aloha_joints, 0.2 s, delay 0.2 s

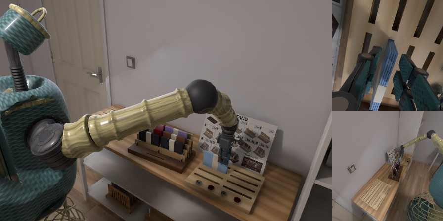R joints 118 34 25 81 -51 -52 -85, 853 -404 897, 0 0 -100, -97 -25 0, 32. Torso joints 684. Base. Camera -136 -992 1744, 61 65 -45, 74 -67 3
[2.058, 0.600, 0.438, 1.410, -0.899, -0.907, -1.487, 0.29, 0.684, 0.000, 0.000, 0.000]

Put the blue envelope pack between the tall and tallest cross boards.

[2.055, 0.600, 0.438, 1.408, -0.898, -0.904, -1.488, 0.00, 0.684, 0.000, 0.000, 0.000]
